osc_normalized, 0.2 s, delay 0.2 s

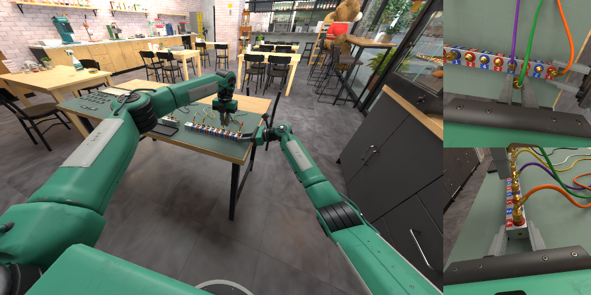R 768 89 20, 12 92 -38, 99 -13 0, 35. L 774 179 90, 0 0 -100, -13 -99 0, 15. Camera 139 23 474, 74 20 -64, 26 -97 0

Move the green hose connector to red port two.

[0.000, 0.002, 0.000, 0.000, 0.000, 0.000, 0.56, 0.026, 0.214, -0.028, 0.000, 0.000, 0.000, 0.85]
